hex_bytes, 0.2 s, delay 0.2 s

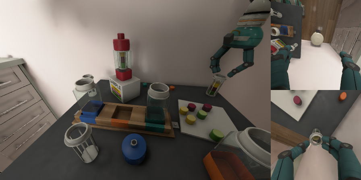R 358 135 348, 1 100 0, -39 0 92, 32, tips 0 -25 146, 12 24 147, -12 24 146. L -399 -62 268, 0 100 1, -100 0 5, 126, tips 0 75 145, 12 -74 147, -12 -74 147. Base. Head 4 33. Camera 254, 0 55 84, 100 0 0

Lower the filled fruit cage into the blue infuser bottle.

7FA80C7DC7FC7FF64EBE5800800800800800800800800800800800800800800800000800800800800800800800800800800800800800800
